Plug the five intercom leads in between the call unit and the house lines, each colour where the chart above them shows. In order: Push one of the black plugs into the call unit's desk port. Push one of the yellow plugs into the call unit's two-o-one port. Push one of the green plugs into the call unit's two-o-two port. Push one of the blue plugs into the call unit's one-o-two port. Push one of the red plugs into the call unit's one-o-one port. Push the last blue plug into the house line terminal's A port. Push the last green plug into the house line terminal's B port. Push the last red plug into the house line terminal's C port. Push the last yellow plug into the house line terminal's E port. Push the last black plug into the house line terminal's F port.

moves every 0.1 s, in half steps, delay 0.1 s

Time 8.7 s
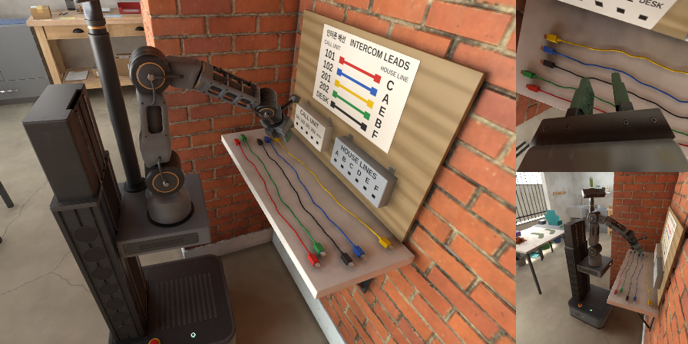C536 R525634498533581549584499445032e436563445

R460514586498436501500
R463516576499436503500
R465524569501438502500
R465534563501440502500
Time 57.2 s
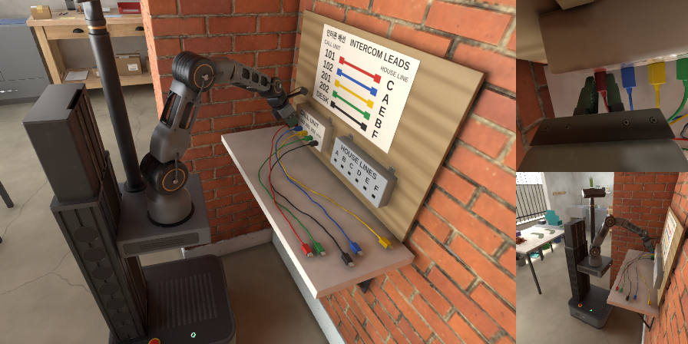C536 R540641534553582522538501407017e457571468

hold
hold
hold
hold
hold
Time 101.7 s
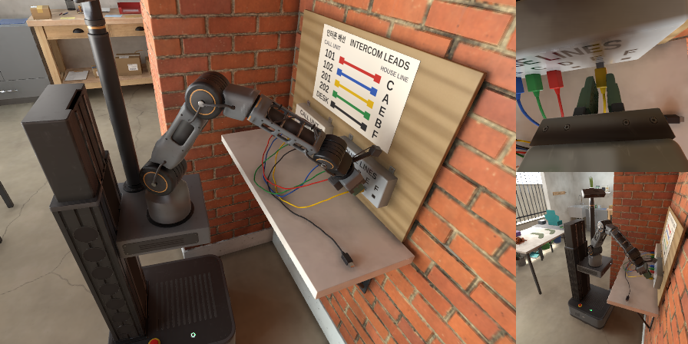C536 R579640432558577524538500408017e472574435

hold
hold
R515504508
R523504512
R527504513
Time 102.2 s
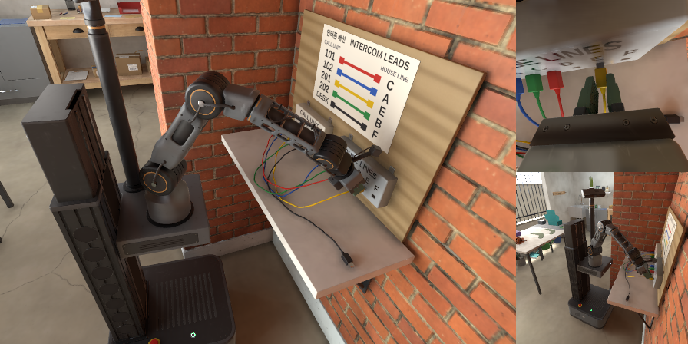C536 R580641432558578524538500408017e473574436

R529504514
R527504513
hold
hold
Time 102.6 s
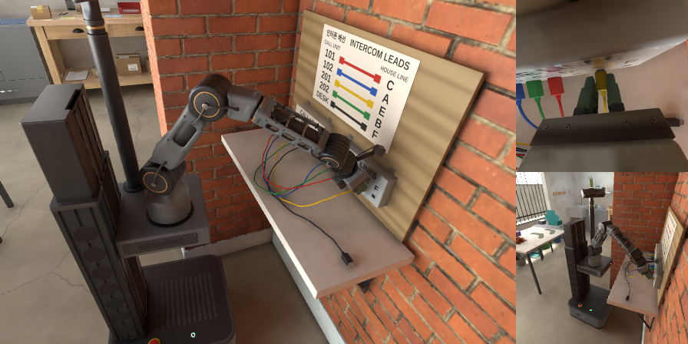C536 R582641433558578524538500407017e474576436

hold
R508502506
R504502505
R501502504
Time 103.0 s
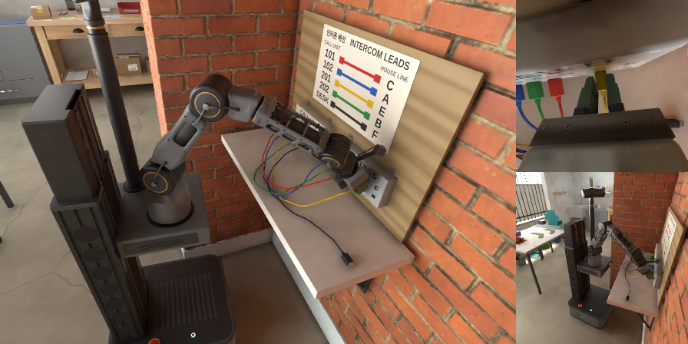C536 R582641433558578524538500407017e474575436

R498502501
hold
hold
R499502503501500502515
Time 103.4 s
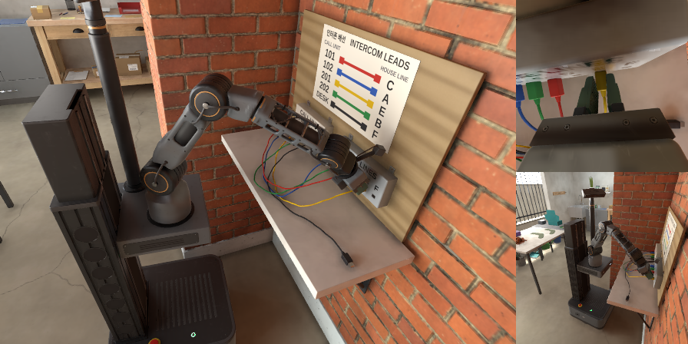C536 R582641433559577524538500407017e474575436

hold
hold
hold
hold
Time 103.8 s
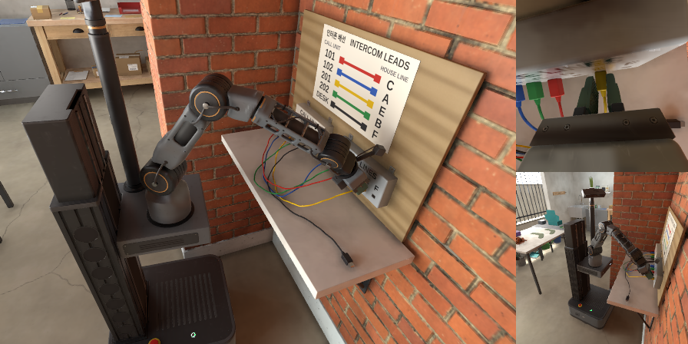C536 R582641433558578524538500407024e474575436

hold
hold
hold
R483476493500500500506
R462454480500502500500
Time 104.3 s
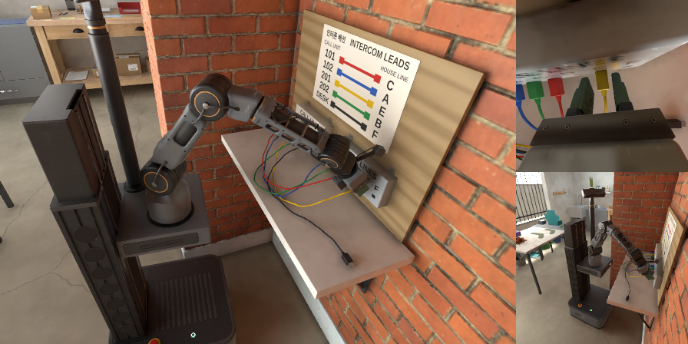C536 R581641433558578524538501407036e472574436

R450454459499512498500
R451474442500524500500
R460492433500542500500
R466502431500560500500
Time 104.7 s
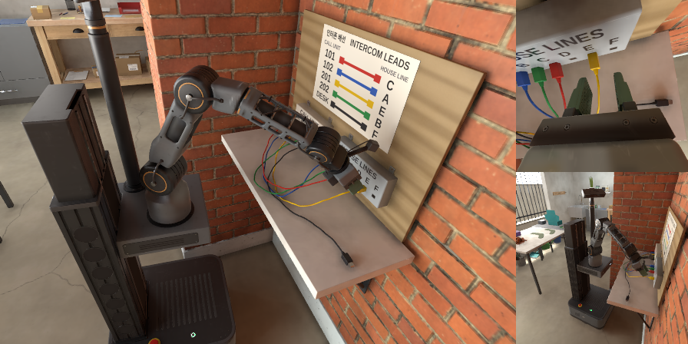C536 R571633423561577517526500403038e462569436

R469512428500568500500
R470516423500568500500
R474520429498566501500
R477524440498564501500
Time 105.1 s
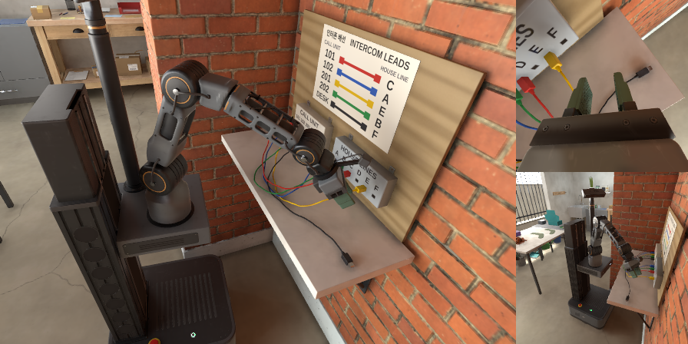C536 R565635407562577486478501403038e458567436

R482540443500558500500
R485560440500552500500
R493566450500542500500
R498560467498534501500
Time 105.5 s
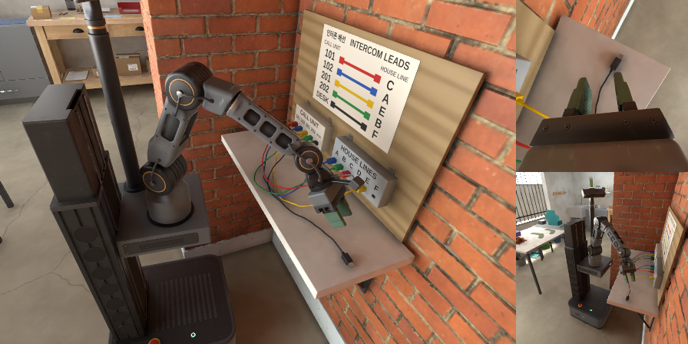C536 R561647394550578462439500421038e464570434

R499540484498522501500
R500522494500512500500
hold
R500502500500502500500
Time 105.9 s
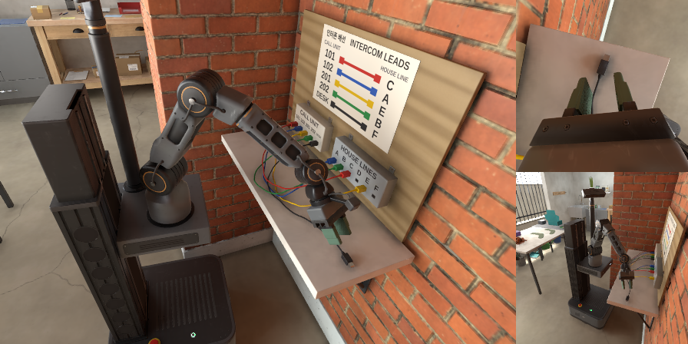C536 R561653391545578456430500428038e468572433

hold
hold
hold
hold
R508516491
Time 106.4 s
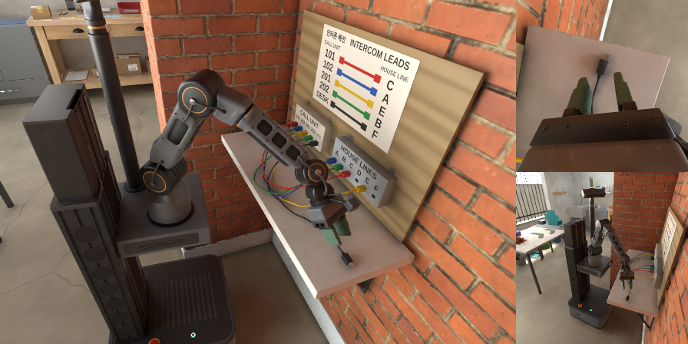C536 R561653391545578456430500429038e468572433

R516532483500498500500
R521540479
R519534481
R516530485
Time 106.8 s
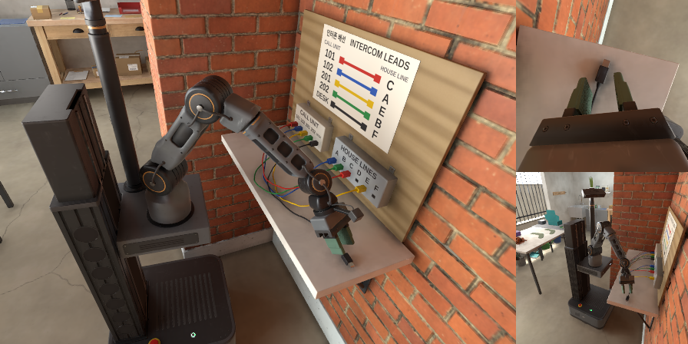C536 R565660388545578456431500428038e474576431

R513524488
R508514491
R505506494
hold
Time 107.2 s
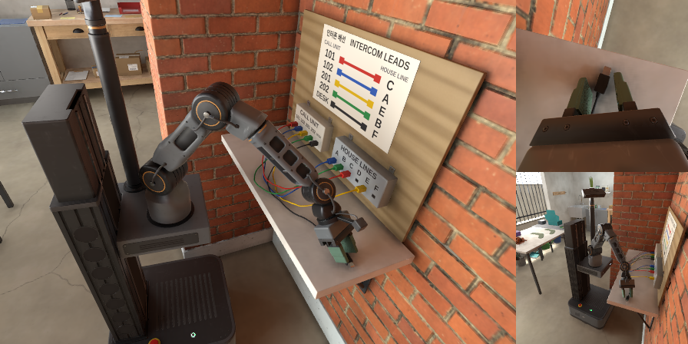C536 R567663386545578456431500428038e477578429

R500502500
hold
hold
hold
R500500500500500500462
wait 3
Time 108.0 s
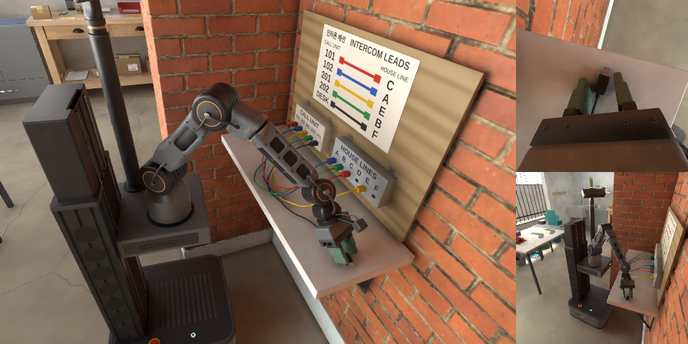C536 R567664386545578456431500428038e477578429

hold
hold
hold
hold
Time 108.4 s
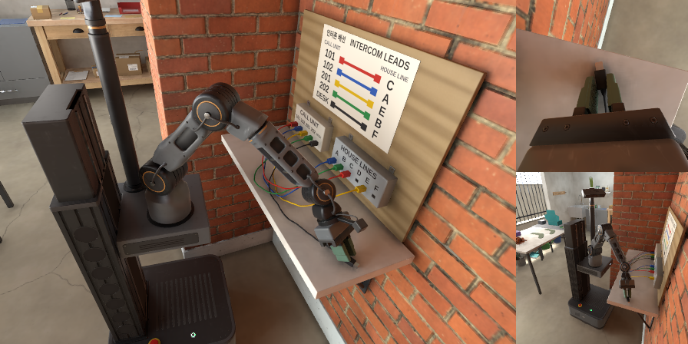C536 R567664386545578456431500428017e477578429

hold
hold
R501470502500490500500
R504440505500480500500
R507422517500468500500
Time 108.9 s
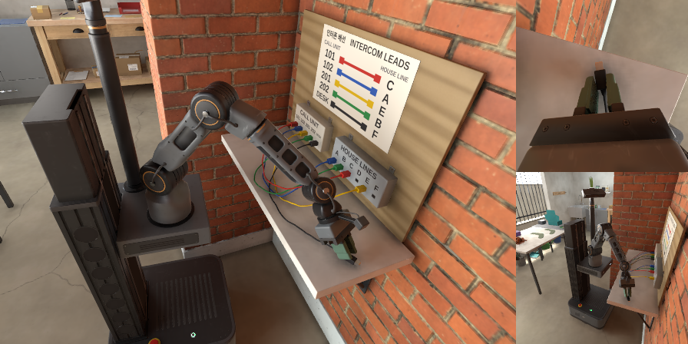C536 R567658386548578459436500423017e474576430

R514424531500458500500
R517438541500452500500
R516460543500448500500
R519474548500442500500
